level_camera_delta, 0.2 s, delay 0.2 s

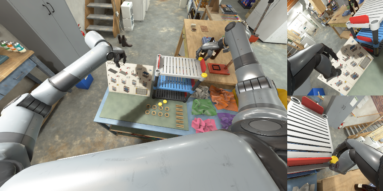R 416 471 599, 0 100 3, -73 -2 69, 26, tips 17 24 123, 25 66 124, 6 67 124, -14 43 56. L -150 444 516, -1 100 2, -46 1 -89, 19, tips 17 -22 124, 26 -71 125, 6 -44 75, -13 -40 66. Base. Head -10 59. Camera 856, 0 86 52, 100 0 0

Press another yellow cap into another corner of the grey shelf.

R500496500500500500485t504535487i499483494m500483493r500500500 L500499499500500500501t500500500i500500500m500500500r500500500 B500500500 E501500
